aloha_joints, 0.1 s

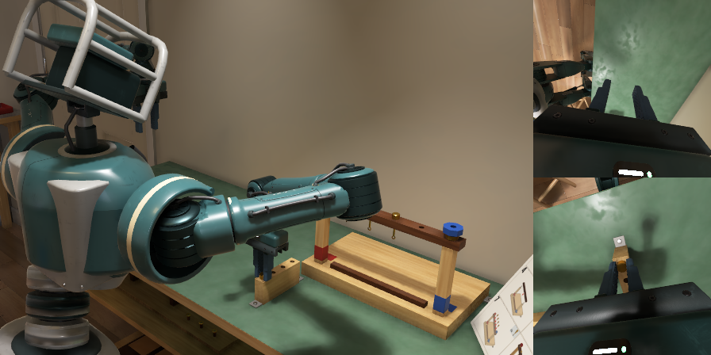R joints 101 36 -113 118 -90 71 80, 377 -122 75, 0 -1 -100, 0 100 -1, 16. L joints 122 63 -92 101 110 -113 -50, 400 331 335, -1 1 -100, 100 -2 -1, 39. Torso joints 364. Base. Camera -477 -886 764, 70 62 -36, 67 -74 2
[2.125, 1.106, -1.608, 1.766, 1.918, -1.974, -0.868, 0.36, 1.763, 0.631, -1.980, 2.058, -1.569, 1.244, 1.397, 0.15, 0.364, 0.000, 0.000, 0.000]

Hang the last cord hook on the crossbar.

[2.125, 1.106, -1.608, 1.767, 1.918, -1.974, -0.868, 0.36, 1.774, 0.634, -1.972, 2.063, -1.555, 1.254, 1.394, 0.00, 0.364, 0.000, 0.000, 0.000]
